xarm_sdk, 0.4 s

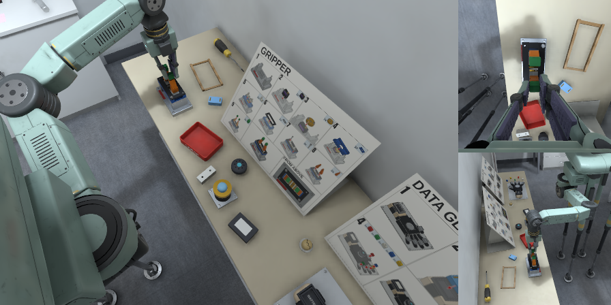R 542 452 153, 3 -1 -100, 100 1 3, 18. Base. Camera 370 -206 784, 25 42 -87, 86 -51 0
arm.set_servo_cartesian([541.7, 451.5, 153.4, 178.3, 0.7, 90.6])
arm.set_gripper_position(130)
base.move(0.0, 0.0, 0.0)

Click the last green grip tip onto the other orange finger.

arm.set_servo_cartesian([541.7, 452.0, 142.8, 178.4, 0.8, 90.6])
arm.set_gripper_position(52)
base.move(-0.1, 0.2, 0.0)
